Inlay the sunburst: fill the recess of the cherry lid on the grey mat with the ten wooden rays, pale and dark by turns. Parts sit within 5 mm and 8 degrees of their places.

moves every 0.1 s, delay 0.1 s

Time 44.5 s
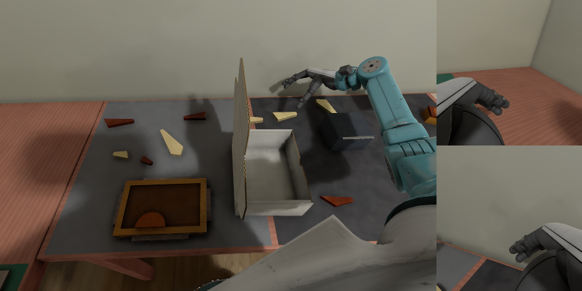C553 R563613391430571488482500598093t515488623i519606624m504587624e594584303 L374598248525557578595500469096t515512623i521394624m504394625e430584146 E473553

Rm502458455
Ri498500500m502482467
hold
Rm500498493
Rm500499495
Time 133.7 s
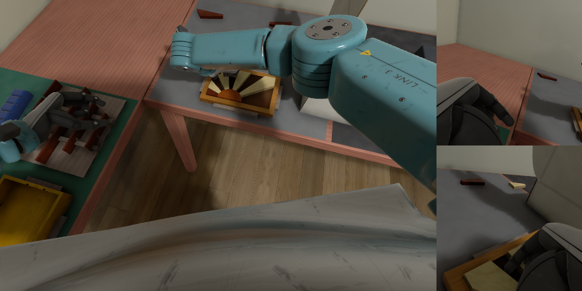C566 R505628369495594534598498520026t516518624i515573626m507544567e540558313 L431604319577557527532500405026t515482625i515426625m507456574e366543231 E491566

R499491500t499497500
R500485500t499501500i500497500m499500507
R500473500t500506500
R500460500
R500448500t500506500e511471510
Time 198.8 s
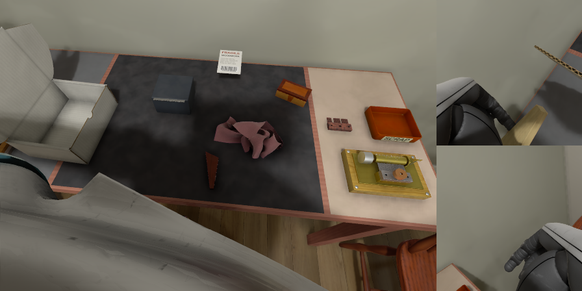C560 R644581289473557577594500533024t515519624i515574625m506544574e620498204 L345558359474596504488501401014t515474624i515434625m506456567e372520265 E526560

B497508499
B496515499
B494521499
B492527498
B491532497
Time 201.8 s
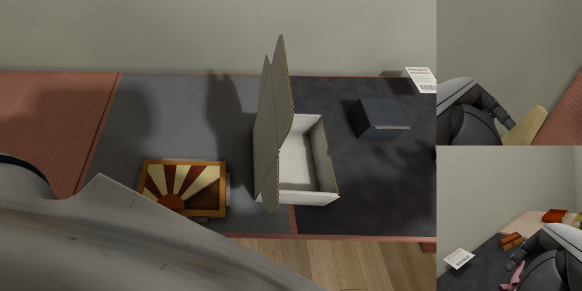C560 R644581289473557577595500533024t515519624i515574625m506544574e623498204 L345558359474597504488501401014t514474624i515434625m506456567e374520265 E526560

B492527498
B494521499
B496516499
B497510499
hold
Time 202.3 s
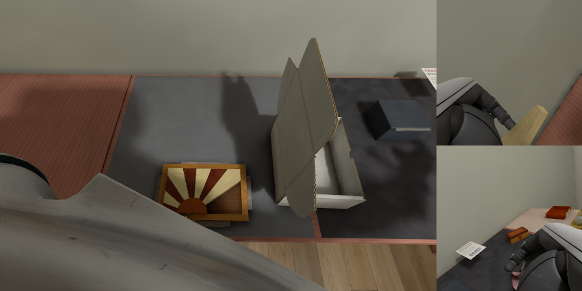C560 R645581289473557577595500533024t515519624i515574625m506544574e621498204 L345558359474597504488501401014t514474624i515434625m506456567e372520265 E526560

hold
hold
hold
hold
hold
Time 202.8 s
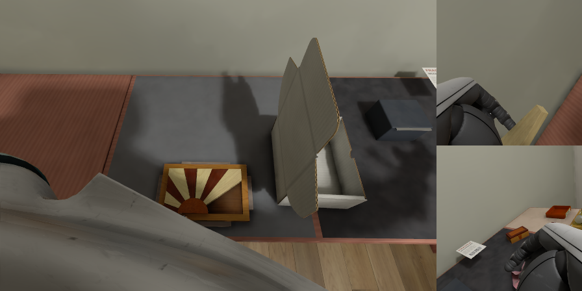C560 R644581289473557577594500533024t515519624i515574625m506544574e621498204 L345558359474596504488501401014t514474624i515434625m506456567e372520265 E526560

hold
hold
hold
L509504496500505500500
L520508491500510500500
L530511486500514500500
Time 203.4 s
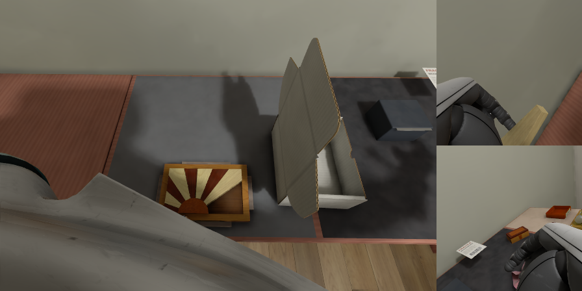C560 R644581289473557577594500533024t515519624i515574625m506544574e621498204 L347559358474596506484501401014t514474624i515434625m506456567e372520264 E526560

L536514484500517500500
L539516483500519499500
L540517483499520499500
L539518484499520499500
L539518484499520499500t501495499m500500501
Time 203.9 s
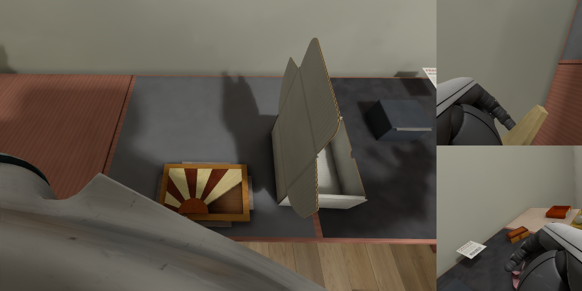C560 R644581289473557577594500533024t515519624i515574625m506544574e621498204 L366567350477596513453501412014t514474624i515434625m506456567e371523253 E526560

L539518484500520499500i500505499
L540518484500520499500t501494499m500500499
L539518485499520499500
L539518485499520499500
L539519486499519499500i501506499
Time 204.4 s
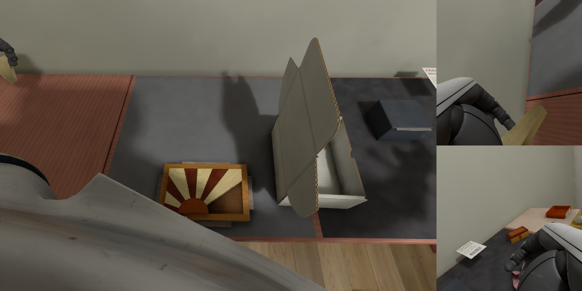C560 R644581289473557577594500533024t515519624i515574625m506544574e620498204 L389577341485597520423501437014t515474624i515434625m507456567e371529247 E526560

L539519485499519499500t501495499i501505499
L539519485499520499500t501496499
L539519486499520500500m500500501
L539519486500520500500
L539519486500519499500
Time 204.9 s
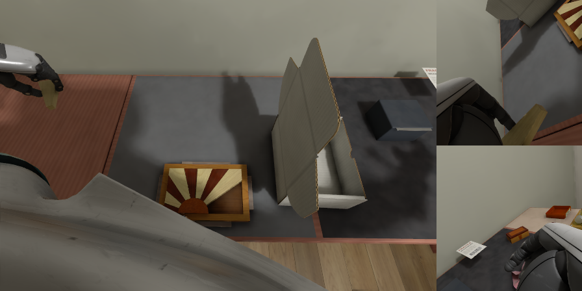C560 R644581289473557577594500533024t515519624i515574625m506544574e621498204 L408586334492597523407501464014t515474624i515434625m507456567e371532249 E526560

L539519486499519499500
L539519486499520500500e498507518
L539518485499520500500
L538518485500520500500
L539518485500519500500
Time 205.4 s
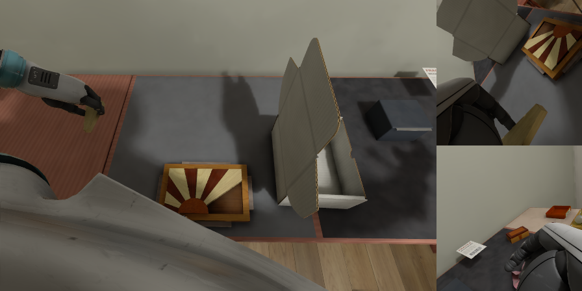C560 R644581289473557577595500533024t515519624i515574625m506544574e621498204 L429596327501597524400501499014t515474624i515434625m507456567e370535257 E526560

L539518485500519499500
L539517484500520499500
L539516483500520500500
L539515483500519500500
L539515482500519500500t499496499m500500501
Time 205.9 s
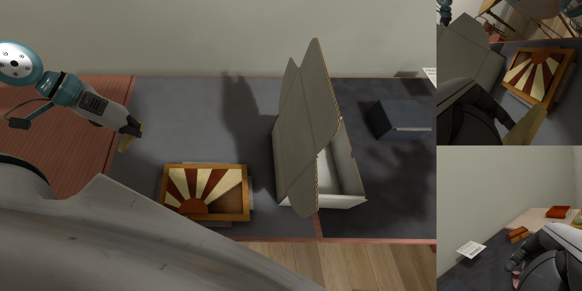C560 R644581289473557577595500533024t515519624i515574625m506544574e620498204 L452606317510597522407501537014t515474624i515434625m507456567e373535278 E526560

L539514481500520499500
L539514481500520499500
L538512480500519499500
L538511479500519500500
L538509477501520500500e534509546
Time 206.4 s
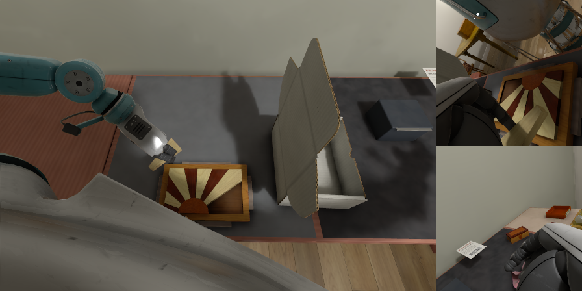C560 R644581289473557577595500533024t515519624i515574625m506544574e620498204 L470612308517597518424502565014t514474624i515434625m507456568e381538298 E526560

L538507476501520499500e541507545
L537505475500519499500
L536504473500519500500
L535503471500519500500
L535504471500520499500
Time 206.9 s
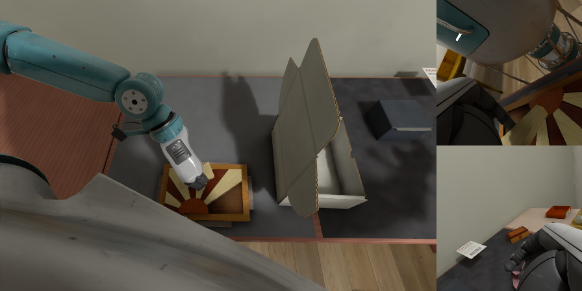C560 R644581289473557577595500533024t515519624i515574625m506544574e621498204 L490616294522597511451501587014t514474624i515434625m507456568e402543321 E526560

L534509472500520499500
L532513475500519499500e557513518
L523518481499516500500
L514519488499512500500
L506513495500507499500
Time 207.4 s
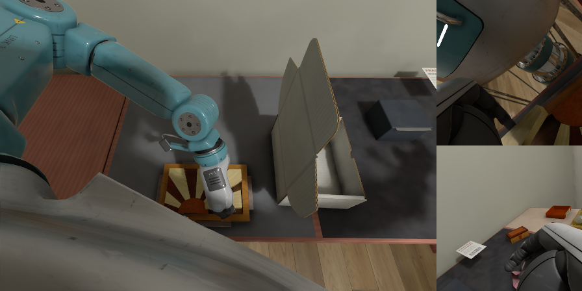C560 R644581290473557577595500533024t515519624i515574625m506544574e620498204 L505622282525597503482502598014t514474624i515434625m507456568e430550332 E526560

hold
L500500500500500500500
hold
hold
L499503501499499504500
L499507502498498507500
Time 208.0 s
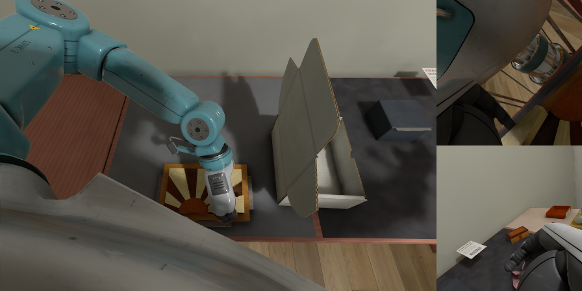C560 R644581290473557577594500533024t515519624i515574625m506544574e621498204 L506625281525597502486502599014t514474624i515434625m507456568e434552332 E526560

L500508502498498508500
L502506501499499507500t501496499
L503504500500500505500
L504502499
L502501499500500498500
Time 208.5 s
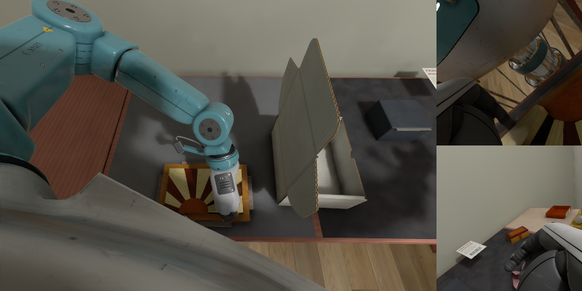C560 R644581290473557577595500533024t515519624i515574625m506544574e621498204 L507628281514599500483502599014t515474624i515434625m507456568e439553332 E526560

L500501499500500496500
L499502499501500495500
L499502500t500497500i500503500
L499501500500500498500t500499500i500501500
L499501500t500501500i500499500
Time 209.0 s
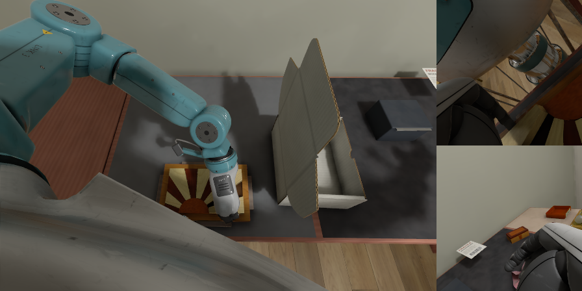C560 R644581290473557577594500533024t515519624i515574625m506544574e621498204 L507628281519598501483502599014t515475624i515434625m507456568e437554332 E526560

Li500498500
Lt500502500i500497500
hold
Li500497500
Lt501500500i500497500
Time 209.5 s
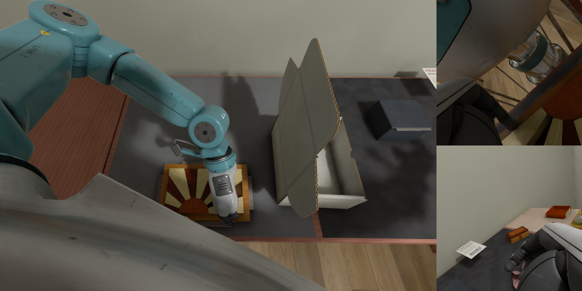C560 R644581290473557577594500533024t515519624i515574625m506544574e621498204 L507628281520598500483503599017t514477624i515433625m507456568e436554332 E526560

L500501500t500499500
hold
Li500497501
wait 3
L500499500
L500495500
L500490500
L500485500500499500500t500501500m500500503
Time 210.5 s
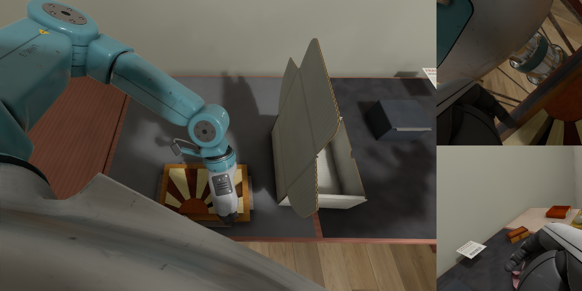C560 R644581290473557577594500533024t515519624i515574625m506544574e621498204 L507627281520598500483503599019t515476624i515429626m507456568e436554332 E526560

L501481500500493501500i500500499m500500504e496486503
L501478502500485503500m500500504e493483503
L501477504499480504500e489483502
L502476506498478504500m500500502e487484500
L502477508497478504500
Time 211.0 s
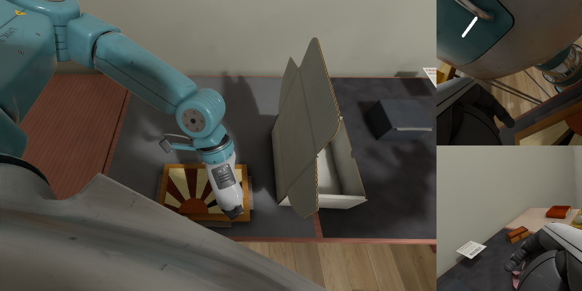C560 R644581289473557577594500533024t515519624i515574625m506544574e620498204 L507615283514599504458502591020t515477624i515429625m507456573e432545333 E526560

L502478511497478505500
L503479513496477505500
L504480515496477505500
L503481516496478504500
L503482517495478504500
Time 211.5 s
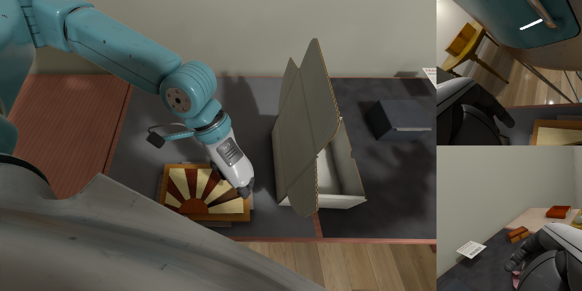C560 R644581290473557577594500533024t515519624i515574625m506544574e621498204 L508604290505600501426503567020t515477624i515429625m507457574e425539332 E526560

L503483519495478504500
L503484520495478504500e490490497
L503485520494478503500e488488497
L503485520494478502500
L503484519494478502500
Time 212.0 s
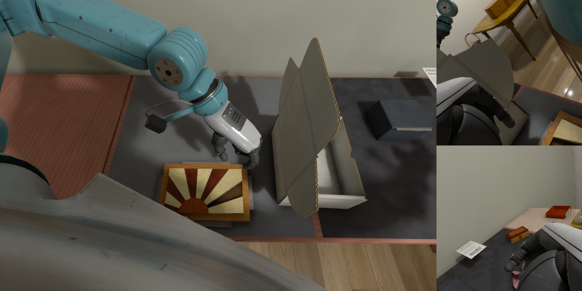C560 R644581289473557578594500533024t515519624i515574625m506544574e620498204 L509596298500600493407503536020t515477624i515429625m507457574e420535330 E526560

L503484519494478501500
L503483518495478501500
L503483518495477501500
L503482517495477500500
L503481517495477499500
